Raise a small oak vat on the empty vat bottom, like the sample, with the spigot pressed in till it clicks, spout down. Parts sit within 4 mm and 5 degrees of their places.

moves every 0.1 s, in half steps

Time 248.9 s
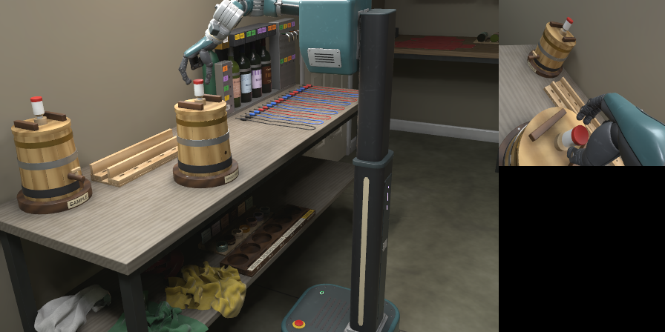C522 R455588654498600504402498519047t515516625i524577625m506578625r490541560l478540554e501537728

R503436510502496499500t500506500i500496500m500496500r500499508l501499507e512464513
R500452548502488499500i500495500m500495500r500499506e525476549
R496476588504478501500m500495500e545494592
R496492613504474501500m500499500r500500501l500500501e557510607
R497498616504472501500t500509498i500496499m500496499r500500499l500500499e567514606
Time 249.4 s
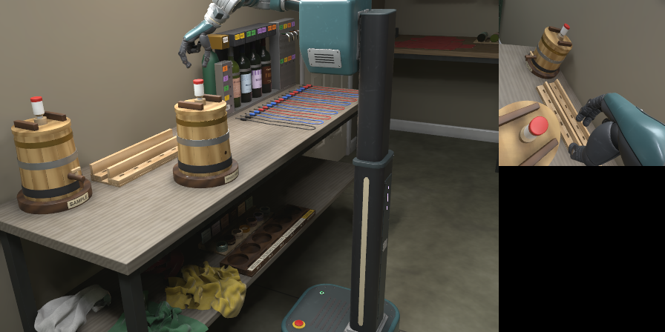C522 R454579674497600506400497503036t515523625i524573625m506573625r490540566l479539560e509533745

R498500610504472501500t500502500i500499500m500499500r499500500l500499500
R497500606504472501500t500508498i500496499m500496499r500500499l500500499
R497498606504472499500t500495501i500500501m500500501r500500501l500500501
R495498609504472499500
R494500609504472501500e575516557
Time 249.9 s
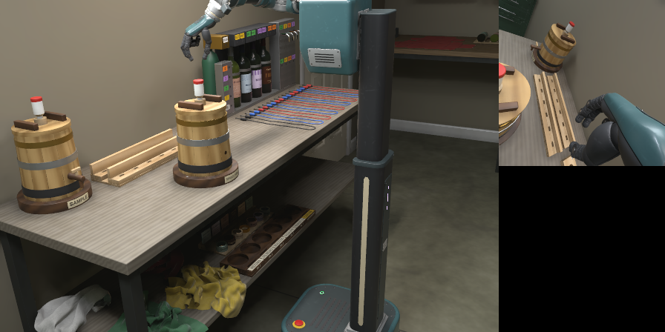C522 R452579704495600509403498476033t515523624i524571626m506571626r490540566l478539560e529539768

R495502609504472501500
R495502609506472500500
R495508607506472500500
R496526602504472501500
R496546594505472503500
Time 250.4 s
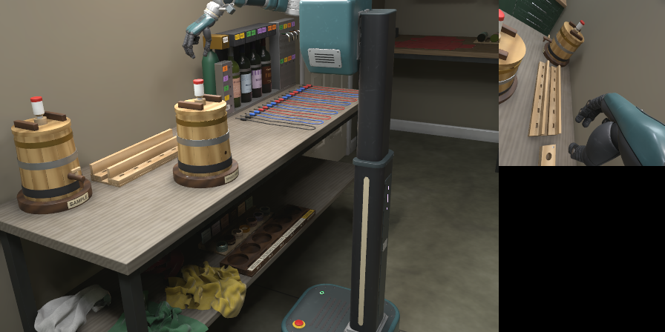C522 R450584733493599511413499452034t515522625i524571626m506571626r490540566l478539560e545545778

R497568582505474503500e533540514
R498582571505476503500
R498588565505476503500
R500592562505476503500
R500590562505478503500
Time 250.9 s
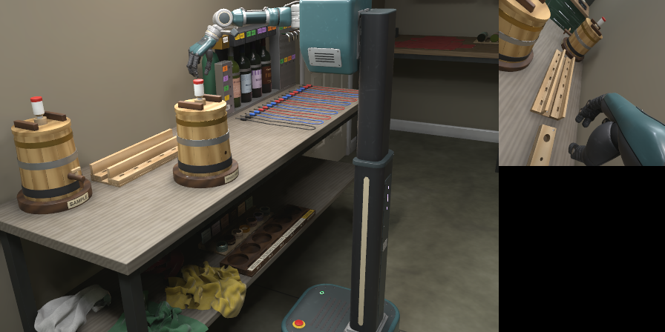C522 R449606753488599511426498433034t515522625i524571626m506571626r490540566l478539560e551558780

R500590562505478503500
R499590560504478501500
R497592561504478501500e479542483
R497592561505476503500
R499586558505478503500
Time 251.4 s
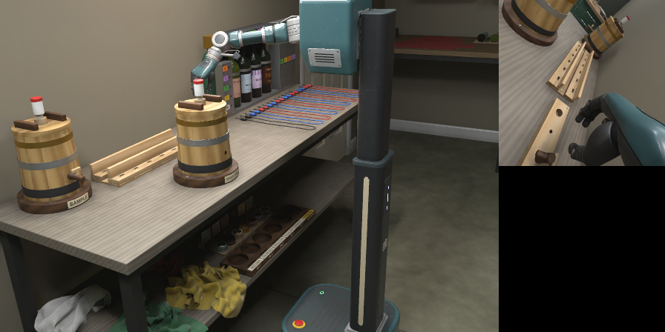C522 R447631771484598511442499419034t515522625i524571626m506571626r490540566l478539560e547570776

R502570547504482501500
R502550532504486501500
R502524514502492501500
hold
R499498498
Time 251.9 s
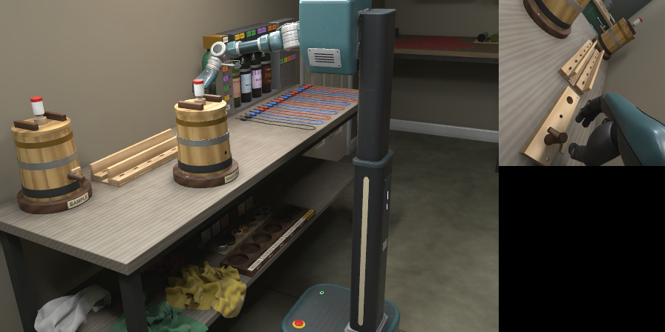C522 R447641777482598510449500414034t515522625i524571626m506571626r490540566l478539560e542576771

hold
hold
R501496498
hold
R503496495
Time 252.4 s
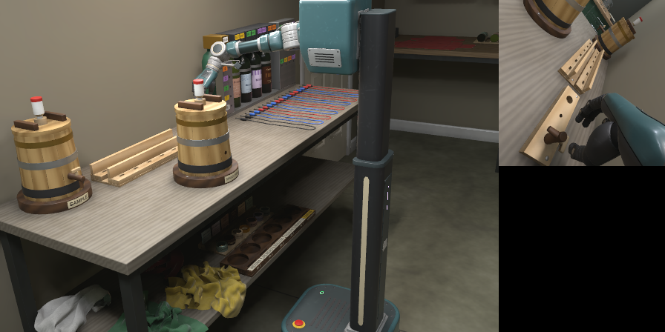C522 R447641777482598510449500414034t515522625i524571626m506571626r490540566l478539560e541576771

R503494495
hold
hold
hold
R509512496
R517528495
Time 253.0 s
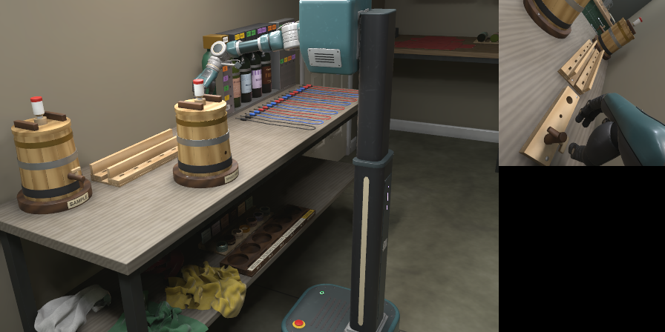C522 R448641777482598511449500414034t515522625i524571626m506571626r490540566l478539560e542576772

R517540495
R512544497
R507546496
R503546495t500504500i500496500m500497500e483516484
R501540496t500506500i500494500m500494500
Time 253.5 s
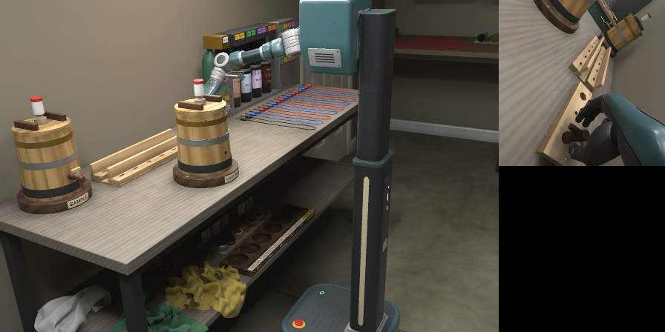C522 R450653777482598510449500414033t515523625i524570626m506571626r490540566l478539560e542582769

R501530498i500494500
R503518497t500505500i500494500m500494500
Rt500505500i500494500m500494500
Rt499505500i500494500m500494500
Rt499505500i500494500m500494500
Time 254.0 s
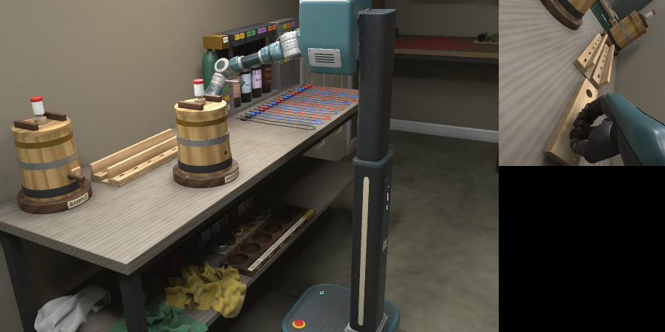C522 R450658777482598510449500414015t515531625i524560626m506561626r490540566l478539560e541584767

Rt500500499i500494500m500494500
Rt500499499i500493499m500499499
R501498496t500504499i500497499m500497498
Rt500512498i499498499m500496498r500500499l501500499
Rt501519495i499497498m500493497r500500497l501500497
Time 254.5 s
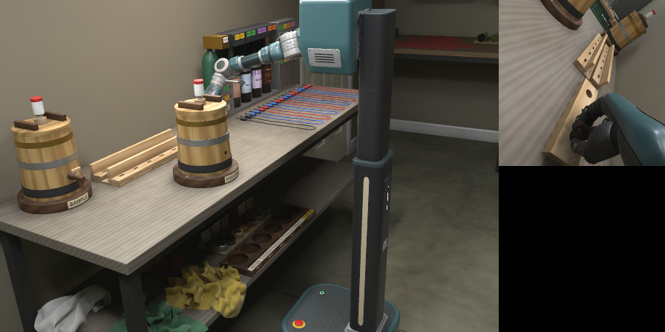C522 R450658777482598510449500414011t515531625i524555625m506559626r490540566l479539560e541584767

Rt501516495i499496498
Rt501514496i499495498m499492497r500500497l501500497
Rm499491496r500500497l501500497
Rr500500497
R498500494
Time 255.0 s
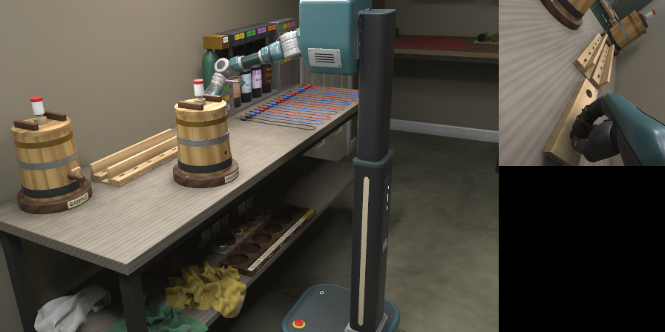C522 R450658777482598510449500414009t515533624i524554625m506559626r490540561l479539555e541584767

Rr500500497l500500498
Rt501515496l500500498
Rt501517495m500490496r500501497l500500498
Rt502518494i498495498l500501498
R501490496t502519493m499489495
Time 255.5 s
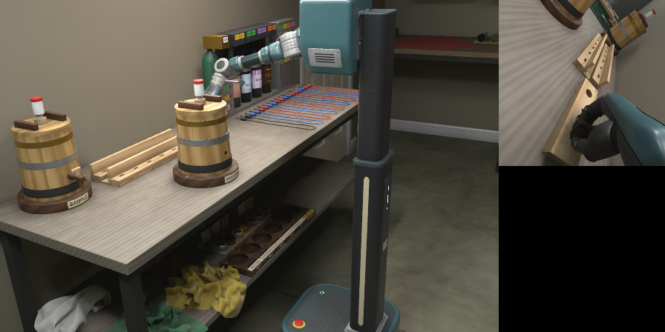C522 R450658777482598510449500414009t515533625i524554625m507559626r490540558l479540552e540584767

R501472496m499489495r499501499l500501499
R506452492t501518494i499494498l500501499
R517436485t500515495i499494498m500490495r500501499
R526436483t500512497i499495499m500491496r500501499l500501499
R526440483r500502499l500501500
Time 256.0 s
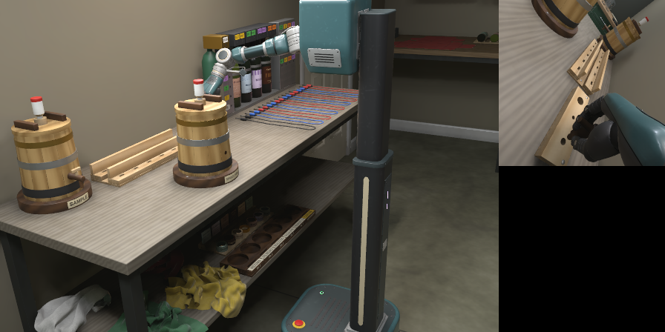C522 R453646775482598511449500414009t516533624i524555625m506559626r490542556l478541551e548579774

R519458485i499496498e523478517
R508482492t500513496i499496498e506486507
hold
Rt499513496
hold
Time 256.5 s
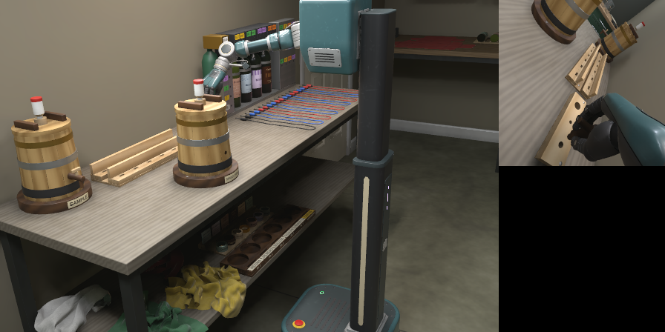C522 R455641773482598511449500414009t516533625i524555625m506559626r490543556l478542551e552575776

B497500500
B488501500
B474501499
B461501499
B450501498
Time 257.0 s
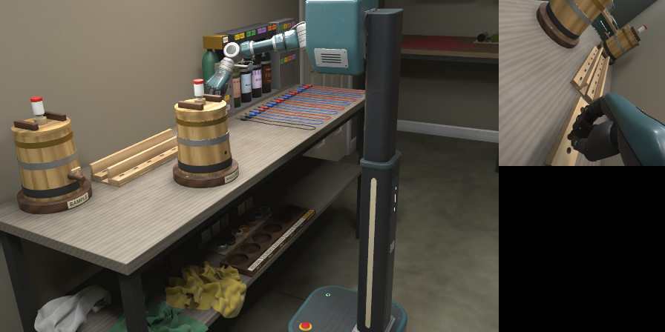C522 R463641768482598510449500414009t515533625i524555625m506559626r490543556l478542551e561575771

B443502498
B439502498
R497500497 B438502499
B440502499
B445502499
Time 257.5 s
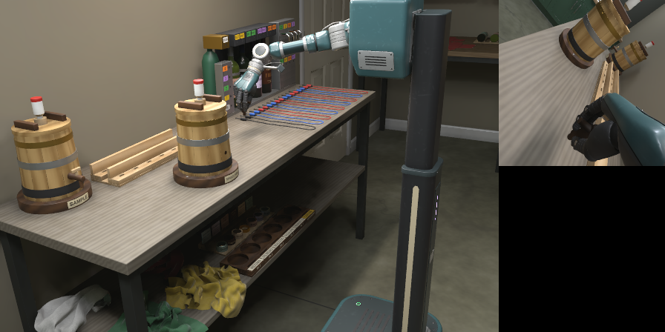C522 R492640751482598511448500415009t515533625i524555625m506559626r490543556l478542551e588575753

B453501499
B463501499
B475501499
Ri499497499m499490495 B489500500
hold
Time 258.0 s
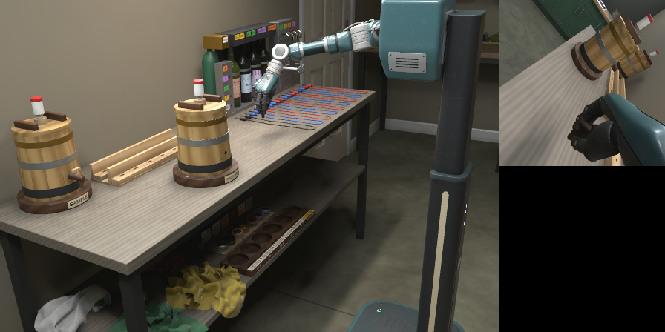C522 R508640742482598511448500415009t515533625i524555625m506559626r490543556l478542551e603575743

hold
hold
hold
hold
hold
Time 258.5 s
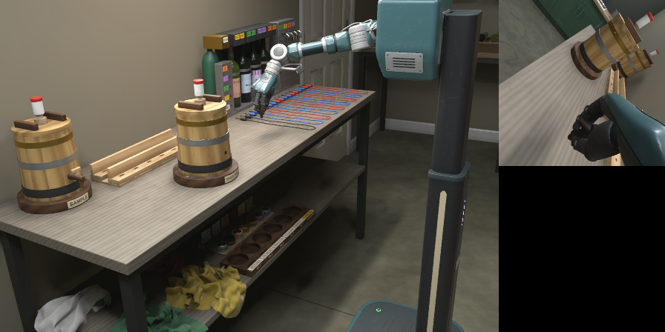C522 R507640742482598511448500415009t515533625i523555625m505559626r490543556l478542551e603575744

hold
hold
hold
R509498471506500509500
R516498442513500517500
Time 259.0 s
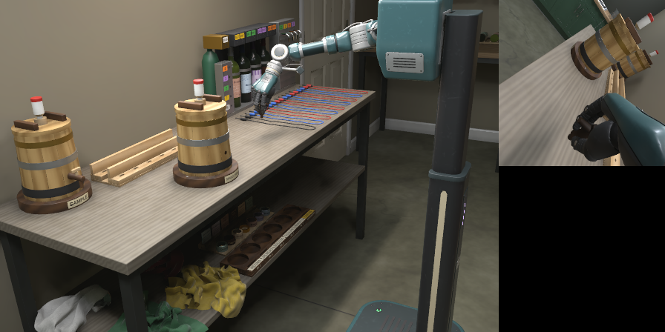C522 R507640740480597512448500415009t515533625i523555625m505559626r490543556l478542551e606575745

R525500415520500528500t498513495i500497499
R529502397521500534500
R528500402519500532500t498514495e548494510
R523500413517498526500e531494506
R518500421517498525500t499514496m500489495e525510500
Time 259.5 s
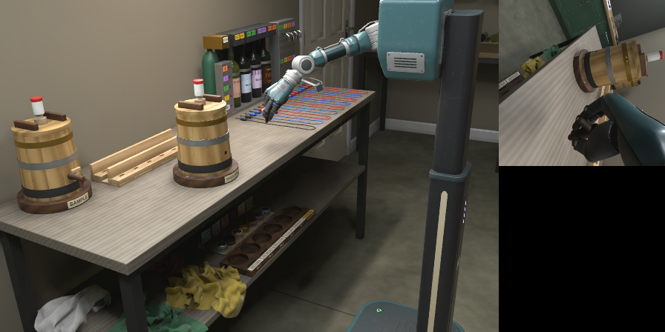C522 R514640718455585528448500415008t514534624i524554625m505560626r490543556l478542551e621575748

R520504420515498525500i499497499e528538489
R520504420515498525500
R522504420517498525500t499515495
R524504411520500530500
R525506398521500534500t500516495i499496499m500488495
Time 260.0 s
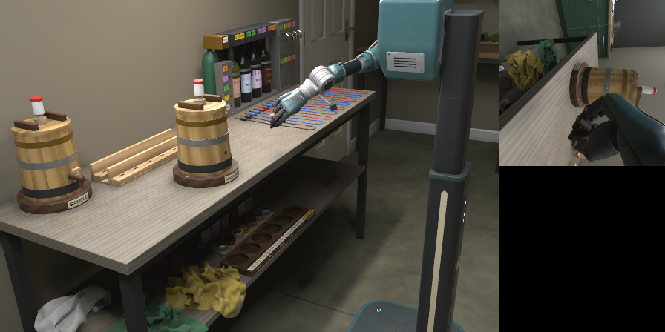C522 R519640696436566538448500414008t514534624i524554625m506560626r490543556l478542551e629592741

R522508389524500537500t500518494m500487494
R516508386527500538500
R498512389527500538500t500517494i499496498
R472514394525498539500e508594372
R447518402524498537500e486578369
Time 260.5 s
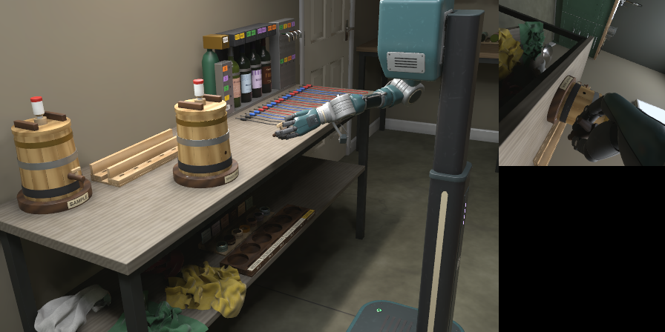C522 R519641668418531549448499414008t514534624i524554625m506560626r490543556l478542551e637622712

R432520413521500534500t500515495i499497499e473564366
R430520421520500528500t500517494i499496499
R432522429519498524500e455528398
R432522431517498525500e425510443
R425520429518500528500e393496470
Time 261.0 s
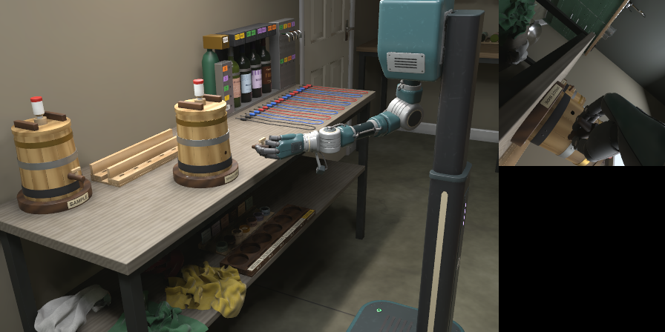C522 R500645647415500552448499415008t514534624i524554625m506560626r490543556l478542551e625633682

R426516432518500528500
R442510445516498521500t500515495i499497499
R464506464510498514500t500514496i499498499m500488494
R487502483t500512496
hold
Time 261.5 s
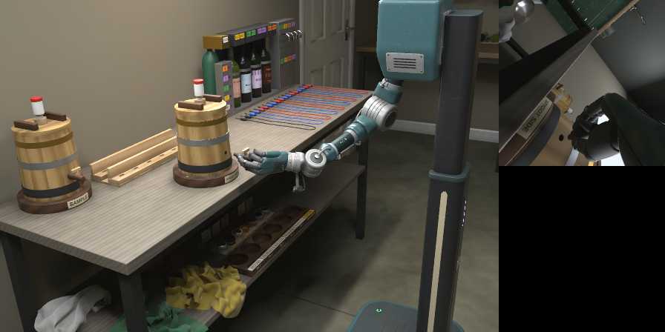C522 R487647634416479551448499414009t514533624i524554625m507560626r490543556l478542551e604629676

Ri500499500m499489495
hold
hold
hold
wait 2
R501500502
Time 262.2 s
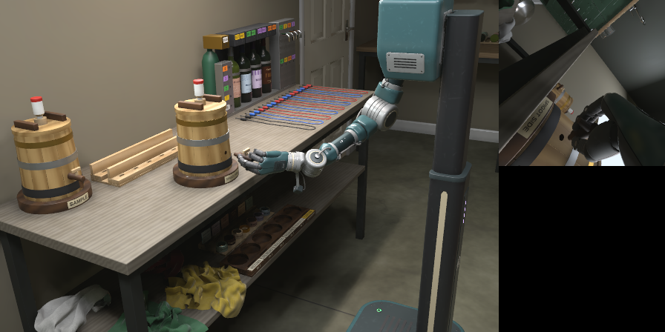C522 R487647635416479551449499414009t515533624i524554625m506560626r490543556l478542551e604629677

hold
hold
hold
R491498504497494495500
R480496511494488491500
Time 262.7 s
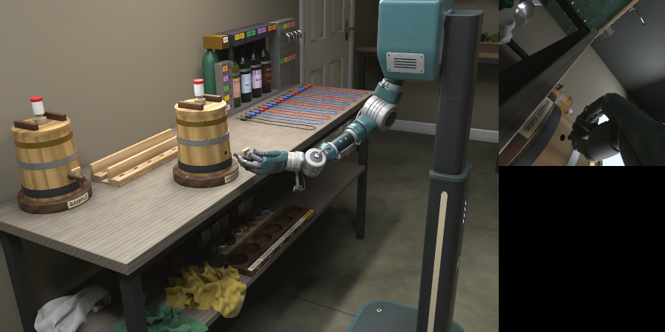C522 R487648635415481549450499413009t515533624i524554625m506560626r490543556l478542551e604629678

R477494514494490491500
R480496511497494495500
R485498506498496499500
R485500506
R484500508
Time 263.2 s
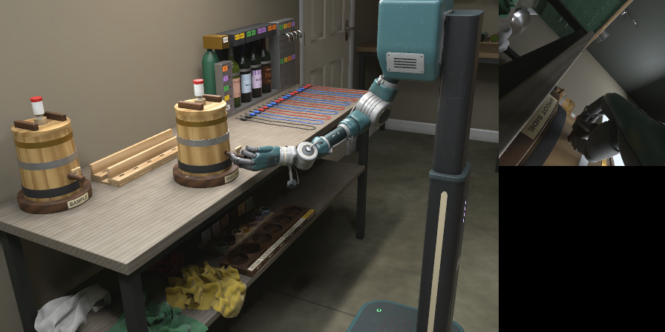C522 R481647638412486545455498411009t515533624i524554625m506560626r490543556l478542551e600627682

R484498510
Rt502514496i499498499m499488494
R486498510t502516495i499497499m499487494
Rt503518494m499486493
R486498510
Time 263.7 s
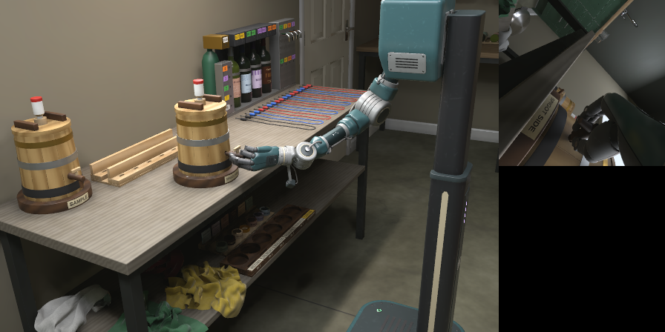C522 R480647638411486544456498410008t514533624i523554625m506559626r490543556l478542551e599627682

R488498509
R497498503m500487494
R507498496
R518500489
R526500483t500515496
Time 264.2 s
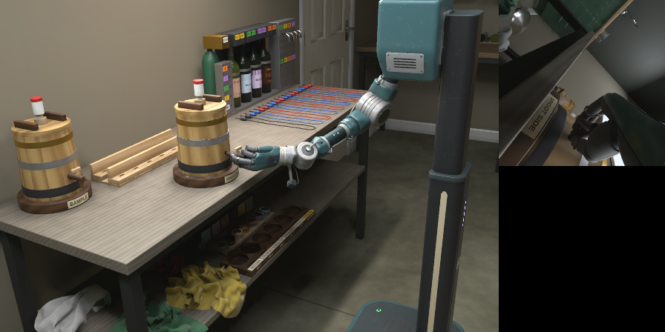C522 R482647638412486545455498411008t516534624i524554625m506559626r490543556l478542551e601628682

R532498479t500512496i499498499m499489494
R528498482
R516500490
Rm500489495
hold
